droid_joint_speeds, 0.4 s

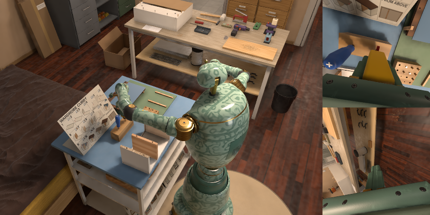R joints 41 67 -38 73 49 -65 -7, 541 -671 109, 44 -55 -71, -45 55 -71, 0. L joints 101 28 -106 62 -110 93 23, 622 234 165, 2 1 -100, 30 -96 0, 42. Torso joints 304. Base. Camera -575 1053 1562, 51 -51 -69, -70 -71 0

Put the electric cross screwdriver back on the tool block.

[0.00, 0.00, 0.00, 0.00, 0.00, 0.00, 0.00, 1.00, -0.02, -0.01, -0.01, -0.02, 0.00, -0.01, 0.00, 0.44, 0.000, 0.000, 0.000, 0.000]
